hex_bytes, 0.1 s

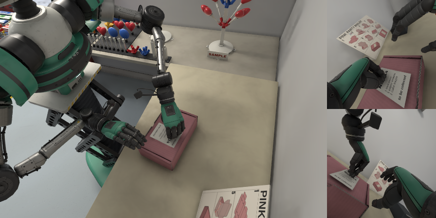R -169 642 342, 64 66 -40, 60 -75 -28, 72, tips 15 3 125, 21 90 126, 4 90 126, -13 91 122, -27 90 109. L -50 687 392, -1 99 -17, -27 16 95, 0, tips 14 -47 123, 21 -53 126, 4 -52 124, -13 -49 121, -28 -53 109. Base. Camera 773, -9 79 61, 99 11 0

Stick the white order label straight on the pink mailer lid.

73D82A7F88C68387F53D680080080080080080080080080080080080080080080084083A7FD7F88087FFFFF800800800800800800800800800800800800800800800800800800
